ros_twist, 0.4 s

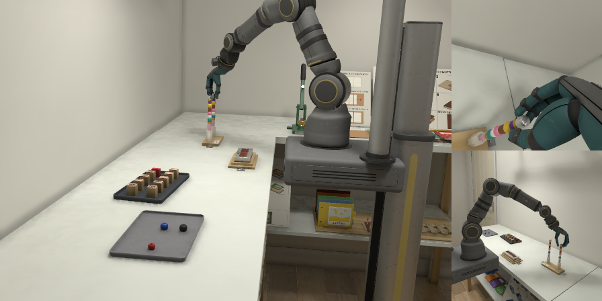R 444 -331 968, -2 1 -100, 67 -74 -2, 15, tips 12 25 104, 20 53 106, 5 53 105. Base. Camera 182 1403 1174, 12 -97 -23, -99 -13 3

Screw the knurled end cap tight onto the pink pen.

twist: {linear: {x: 0.002, y: -0.002, z: 0.004}, angular: {x: -0.01, y: -0.01, z: 1.91}}
gripper: {position: 0.017}
thumb: {thumb_x: 0.002, thumb_y: -0.003, thumb_z: 0.000}
index: {index_x: 0.000, index_y: 0.003, index_z: 0.000}
middle: {middle_x: 0.000, middle_y: 0.003, middle_z: 0.000}
cmd_vel: {linear: {x: 0.000, y: 0.000}, angular: {z: 0.000}}
